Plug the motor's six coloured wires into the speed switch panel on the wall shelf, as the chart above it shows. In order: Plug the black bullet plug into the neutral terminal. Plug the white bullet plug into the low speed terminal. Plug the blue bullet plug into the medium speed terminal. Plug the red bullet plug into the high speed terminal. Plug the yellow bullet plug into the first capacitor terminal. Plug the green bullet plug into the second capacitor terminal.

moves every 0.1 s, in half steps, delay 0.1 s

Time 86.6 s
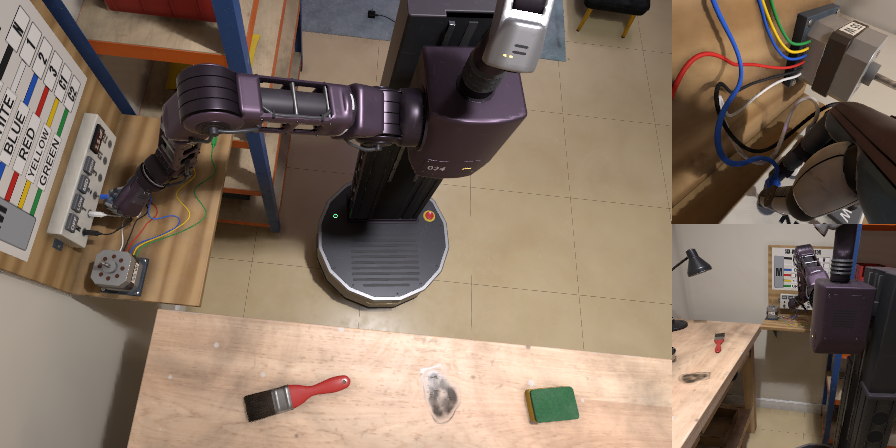C571 R393731342413543525485526405002t513527606i514545606m506537556r491535550l482534546e463644348

R500498500
hold
hold
hold
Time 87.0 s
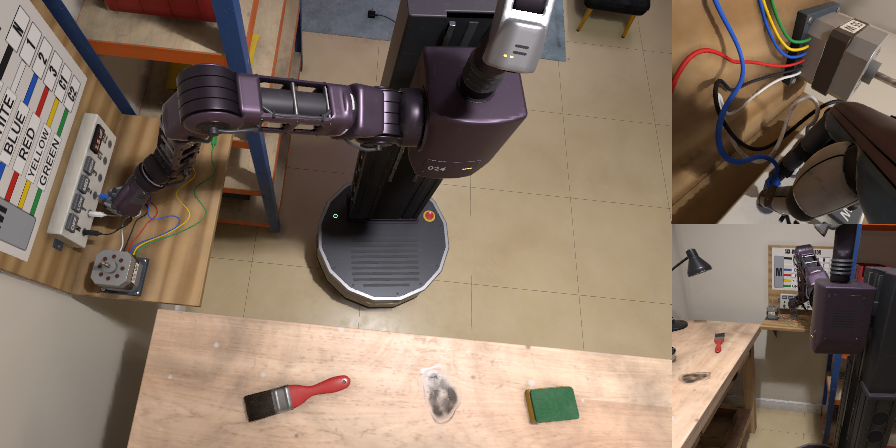C571 R393731342413543525485526405002t513527606i514545606m506537556r491535550l482534546e463644348

Rt501512497i502490497m500500501l500499500
Rt501517495i503485495m499500500
Rt501520493i503482492m500501498r500500498l500500499
R500498500t501520493i501481492m500500498l500501498
R496498500i499482492m500500498
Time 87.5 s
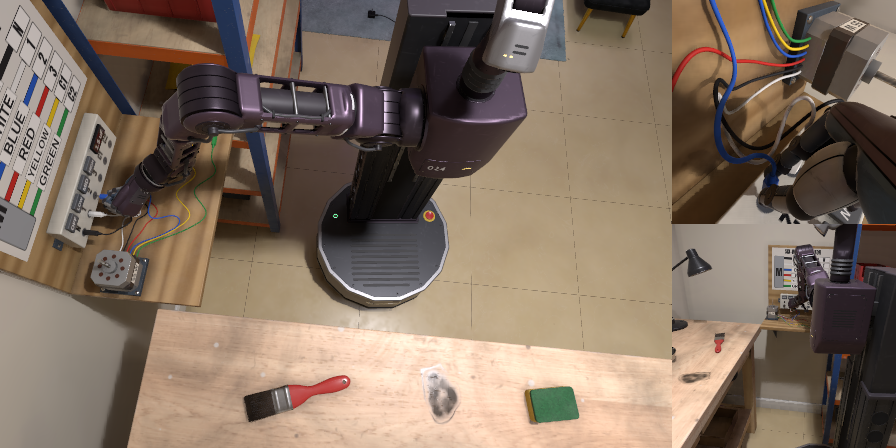C571 R392731342413543525485526405000t512528605i517545606m505537556r491535550l482534545e463644348

R493498501m500500498r500501498
R490498502t503521492i502479491l500501499
R488498503t503524491i504476489
R485498504t503527489i505473487m500501499
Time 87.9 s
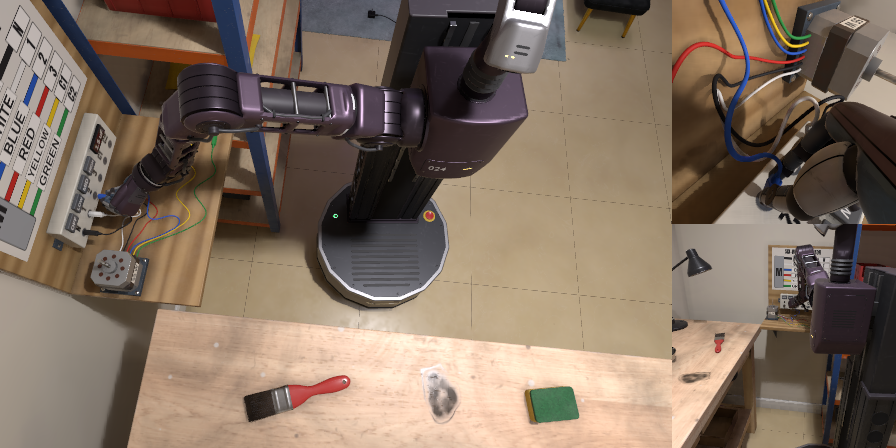C571 R391730343413543525485526405000t512528605i514545606m505537553r492536548l482535543e463645348

R485498504t504530486i506471484
R483498503t504533484i506469482
R479500503t504536481i507467479e496510500
R478500505e496510500
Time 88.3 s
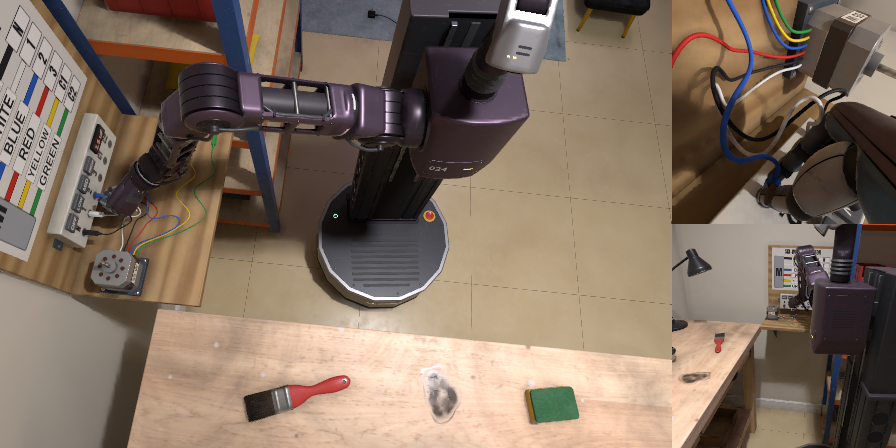C571 R390730343413543525486526405001t513528606i514544606m505538553r492536547l481535543e462646349

R478500505e495510502
R483500503
hold
hold
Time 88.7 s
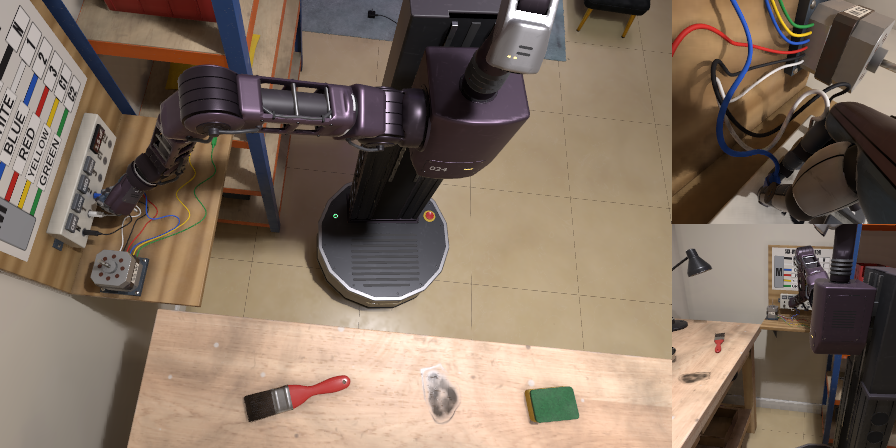C571 R389731343413543525485526405000t514528605i514544606m505538553r492536547l481535543e462646349

R492498503
R498498504
R504498502
R506498501
hold
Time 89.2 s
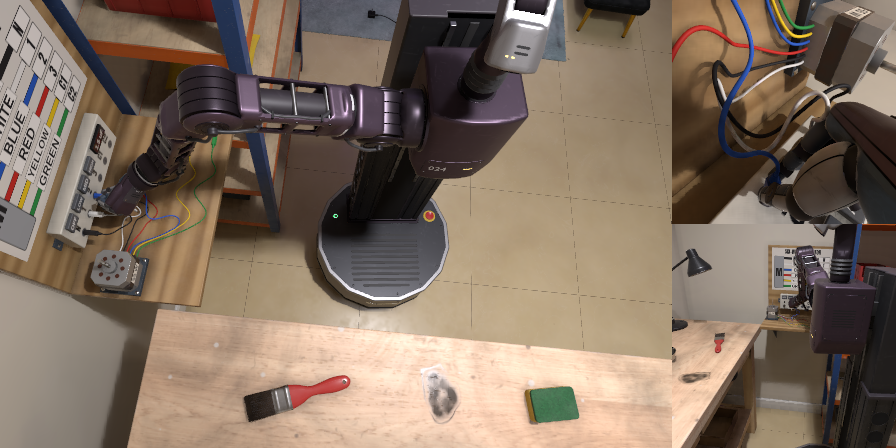C571 R389731343413543525485526405000t513528605i514545606m505538553r492536547l481535543e462646349

R505496503
hold
hold
R502498501t505535482i507467479
